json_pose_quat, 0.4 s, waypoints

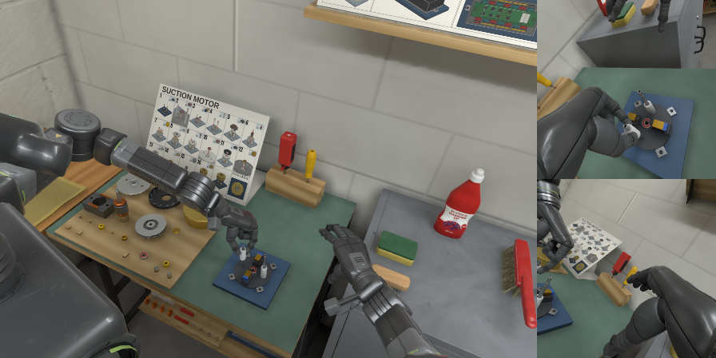R 558 -184 152, 33 56 -76, 49 59 64, 96, tips 15 -12 123, 21 106 124, 4 106 125, -13 107 122, -28 104 102. L 473 14 91, -9 -14 -99, -84 54 0, 3, tips 16 -34 124, 16 -59 125, 7 -45 63, -10 -43 56, -22 -42 51. Base. Camera -17 -388 868, 63 44 -64, 62 -79 7
{"right": {"position": [0.558, -0.184, 0.152], "rotation": [0.071, 0.304, 0.888, 0.338], "gripper": 0.096, "thumb": [0.015, -0.012, 0.123], "index": [0.021, 0.106, 0.124], "middle": [0.004, 0.106, 0.125], "ring": [-0.013, 0.107, 0.122], "little": [-0.028, 0.104, 0.102]}, "left": {"position": [0.473, 0.014, 0.091], "rotation": [0.071, 0.477, -0.875, 0.039], "gripper": 0.003, "thumb": [0.016, -0.034, 0.124], "index": [0.016, -0.059, 0.125], "middle": [0.007, -0.045, 0.063], "ring": [-0.010, -0.043, 0.056], "little": [-0.022, -0.042, 0.051]}, "base": [0.000, 0.000, 0.000]}

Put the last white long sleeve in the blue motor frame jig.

{"left": {"position": [0.473, 0.013, 0.056], "gripper": 0.000, "thumb": [0.017, -0.045, 0.120], "index": [0.018, -0.048, 0.122], "ring": [-0.011, -0.042, 0.056], "little": [-0.021, -0.041, 0.051]}}
